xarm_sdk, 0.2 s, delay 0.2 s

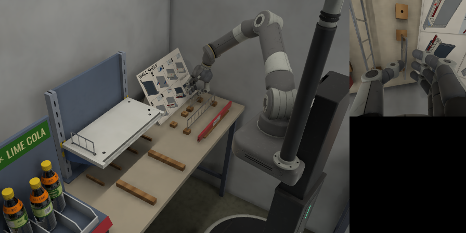R 670 -300 103, 25 4 -97, 95 15 26, 15, tips 0 -19 175, 30 19 178, 0 19 178, -30 18 178. Base. Camera -325 1100 1159, 51 -63 -59, -76 -65 3
arm.set_servo_cartesian([670.4, -300.0, 102.5, 165.1, 0.0, 98.9])
arm.set_gripper_position(81)
arm.move_thumb(0.0, -19.2, 175.1)
arm.move_index(30.3, 18.7, 177.9)
arm.move_middle(0.0, 18.6, 177.8)
arm.move_ring(-30.3, 17.7, 177.8)
base.move(0.0, 0.0, 0.0)

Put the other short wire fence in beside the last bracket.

arm.set_servo_cartesian([670.2, -299.6, 94.5, 165.1, 0.1, 98.9])
arm.set_gripper_position(73)
arm.move_thumb(0.0, -19.6, 175.8)
arm.move_index(30.3, 18.0, 178.2)
arm.move_middle(0.0, 17.9, 178.2)
arm.move_ring(-30.3, 17.9, 178.3)
base.move(0.2, 0.0, 0.0)
